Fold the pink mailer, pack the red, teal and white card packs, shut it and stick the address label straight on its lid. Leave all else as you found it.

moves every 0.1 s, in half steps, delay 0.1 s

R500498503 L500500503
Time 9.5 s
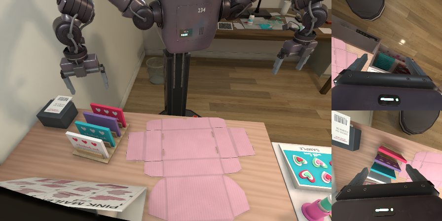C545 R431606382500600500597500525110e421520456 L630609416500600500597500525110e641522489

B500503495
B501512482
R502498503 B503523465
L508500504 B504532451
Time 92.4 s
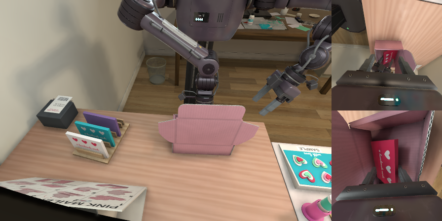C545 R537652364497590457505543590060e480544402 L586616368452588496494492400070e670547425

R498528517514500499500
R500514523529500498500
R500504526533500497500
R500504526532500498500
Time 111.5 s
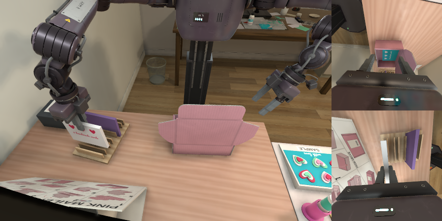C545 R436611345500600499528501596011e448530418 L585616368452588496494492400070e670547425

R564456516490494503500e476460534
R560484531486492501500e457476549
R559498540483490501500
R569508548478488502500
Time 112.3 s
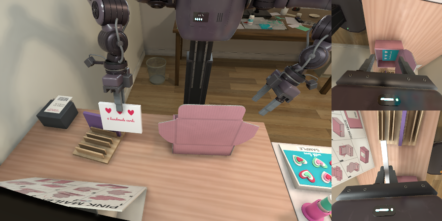C545 R468609361496595469512531594011e429528442 L585616368452588496494492400070e670547425

R593516543480486503500
R598516527487490503500
R603512510493496501500
R604512499e560480422
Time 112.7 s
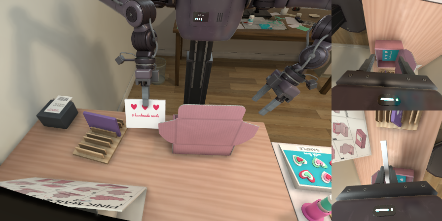C545 R489612367497591458505542591011e433528436 L585616368452588496494492400070e670547425

R605512494
R605508491
R605508494e584490428
R603508495499498498500e591486438
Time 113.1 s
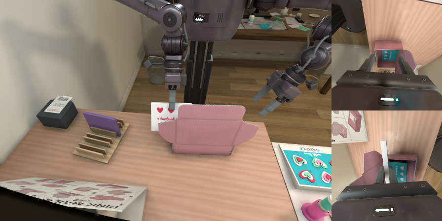C545 R513615365497591458505542591011e451525418 L586616368452588496494493400070e670547425

R602510493e595494445
R601510492e598506450
R592508493e587510462
R552502497
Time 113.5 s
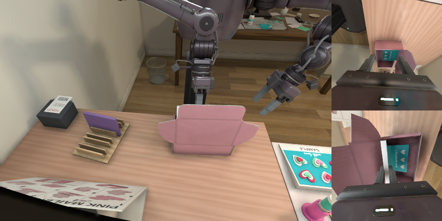C545 R536617363497591458504542591011e472524408 L586617368452588496494493400070e670547425

R512500503
hold
hold
hold
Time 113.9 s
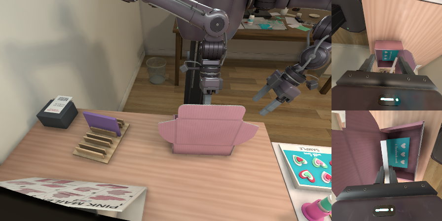C545 R537618363498591458504542591011e473525407 L585616368452588496494492400070e670547425

R500502500
R499524493
R496546488
R493558485500502500500
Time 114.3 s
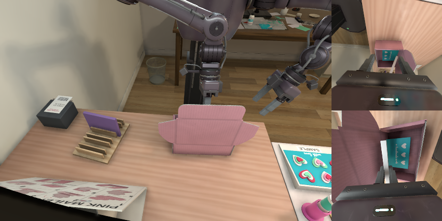C545 R537623361497591458504542591011e474528406 L586616368452588496494492400070e670547425

R494556487
R497546490
R497532492500500500540
R498516497500500500540
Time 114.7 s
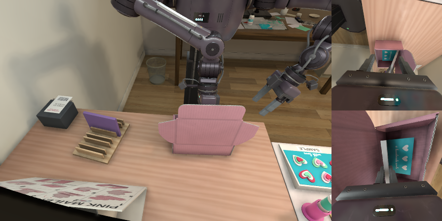C545 R537634358497591458505542591011e476535404 L586616368452588496494493400070e670547425

R498506501500500500540e506502498
R498506501500500500540e504498499
R498504501502500499540
R498500501502500499539
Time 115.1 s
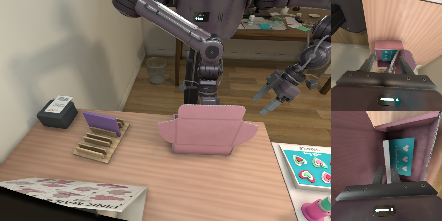C545 R537635357497591458505542591036e476535404 L586617368452588496494493400070e670546425

hold
hold
hold
hold
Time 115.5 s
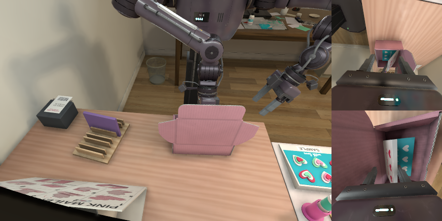C545 R537634358497591458505542591060e476534404 L586616368452588496494492400070e670546425

R498500501
R498510507
R498520514
R499526521
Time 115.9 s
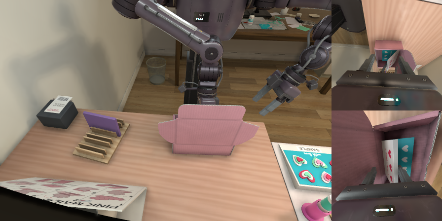C545 R537637359497591458505542591060e476536403 L586617368452588496494493400070e670546425

R500532526
R500536526
R499540521
R500542516
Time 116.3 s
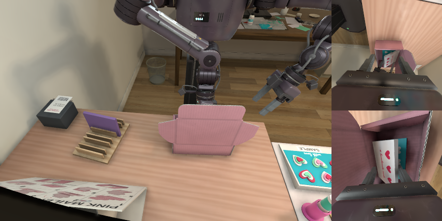C545 R537645363497591458505542591060e477541403 L586616368452588496494492400070e670546425

R498540514e512522496
R498528517514500499500
R499512521527500499500
R500506526534500498500
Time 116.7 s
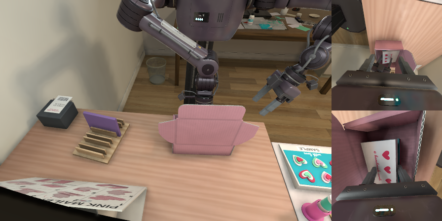C545 R537651367498595468505532595060e478544402 L586616368452588496494493400070e670547425

R500504526532500498500
R500502516519500498500
hold
R498498504
